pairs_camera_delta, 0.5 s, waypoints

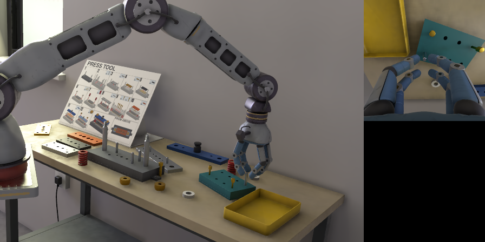R 200 145 1268, -7 97 25, -78 -21 59, 15, tips 18 -16 146, 18 15 147, -18 16 147, -18 -16 147. Camera 1308, 8 -97 -25

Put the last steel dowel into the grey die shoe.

position x=-1 y=+10 z=+3 grip=-15 thumb thumb_x=+0 thumb_y=+7 thumb_z=+1 index index_x=+0 index_y=-8 index_z=+0 middle middle_x=+0 middle_y=-9 middle_z=+0 ring ring_x=+0 ring_y=+9 ring_z=+0
